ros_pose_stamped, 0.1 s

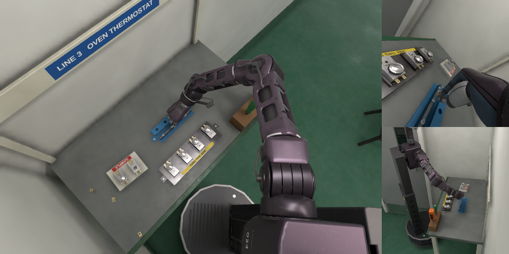R 325 -425 898, 17 8 -98, 57 80 17, 0, tips 13 34 104, 14 44 106, 5 37 58, -8 34 52, -18 34 47. Base. Camera 299 -96 1824, -4 -32 -95, -100 -7 6
pose: {position: {x: 0.3246, y: -0.4249, z: 0.8983}, orientation: {x: 0.308, y: 0.946, z: 0.064, w: 0.071}}
gripper: {position: 0.0000}
thumb: {thumb_x: 0.0133, thumb_y: 0.0338, thumb_z: 0.1044}
index: {index_x: 0.0138, index_y: 0.0438, index_z: 0.1056}
middle: {middle_x: 0.0054, middle_y: 0.0368, middle_z: 0.0580}
ring: {ring_x: -0.0080, ring_y: 0.0341, ring_z: 0.0516}
little: {little_x: -0.0175, little_y: 0.0337, little_z: 0.0465}
base: {forward: 0.0000, left: 0.0000, turn_left: 0.000}

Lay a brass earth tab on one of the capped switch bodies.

pose: {position: {x: 0.3233, y: -0.4233, z: 0.8979}, orientation: {x: 0.449, y: 0.886, z: 0.079, w: 0.090}}
thumb: {thumb_x: 0.0144, thumb_y: 0.0390, thumb_z: 0.1027}
index: {index_x: 0.0145, index_y: 0.0391, index_z: 0.1039}
middle: {middle_x: 0.0053, middle_y: 0.0368, middle_z: 0.0579}
ring: {ring_x: -0.0081, ring_y: 0.0341, ring_z: 0.0514}
little: {little_x: -0.0172, little_y: 0.0338, little_z: 0.0465}
base: {forward: 0.0001, left: -0.0001, turn_left: 0.000}
